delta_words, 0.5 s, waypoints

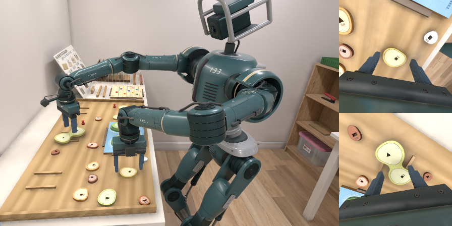R -395 514 880, 1 100 0, -75 0 67, 61. L -102 537 666, 0 100 0, 96 0 26, 76. Base. Camera 574, 4 42 91, 100 -9 0

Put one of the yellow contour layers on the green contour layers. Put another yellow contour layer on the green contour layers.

R left 3 down 28 near 2 tipaway 0 L left 2 down 15 near 2 tipaway 0 B500500500
